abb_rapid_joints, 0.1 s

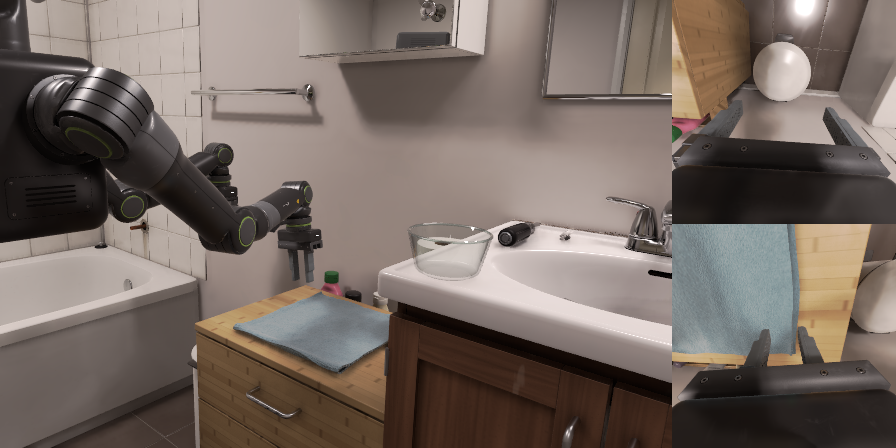R joints 51 -7 52 -7 -102 13, 640 -98 80, 0 -12 -99, -4 99 -12, 37. L joints 49 11 68 14 -116 8, 641 236 156, 0 0 -100, 0 100 0, 110. Torso joints 568. Camera -243 -932 479, 75 62 -21, 64 -77 3
T_ROB_R: MoveAbsJ [50.8,-7.3,51.6,-6.8,-101.8,13.2], vmax, fine, tool0;
T_ROB_R: g_MoveTo 36.8;
T_ROB_L: MoveAbsJ [48.6,11.3,68.3,13.6,-115.5,8.3], vmax, fine, tool0;
T_ROB_L: g_MoveTo 110.0;
Set_torso [567.7];

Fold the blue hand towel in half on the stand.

T_ROB_R: MoveAbsJ [51.0,-7.2,48.9,-6.6,-99.3,13.4], vmax, fine, tool0;
